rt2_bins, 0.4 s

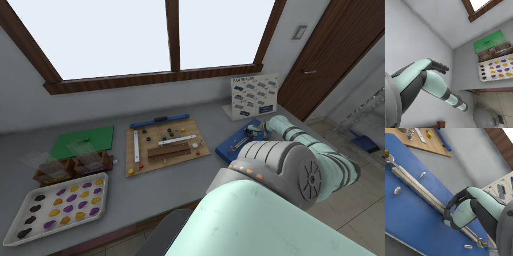R 95 -697 858, 0 -1 -100, 97 -24 0, 0, tips 15 31 90, 16 45 92, 5 37 54. L 385 327 1345, 0 0 -100, -100 0 0, 81, tips 13 10 103, 18 -89 104, 3 -90 105. Base. Head -52 44. Camera 68 -66 1450, 41 -57 -72, -79 -62 4

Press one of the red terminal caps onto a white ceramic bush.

0 128 128 128 128 128 128 236 128 125 128 127 132 128 128 128 132 128 128 128 128 128 128 0 128 128 128 128 128 128 128 128 128 128 128 128 128 128
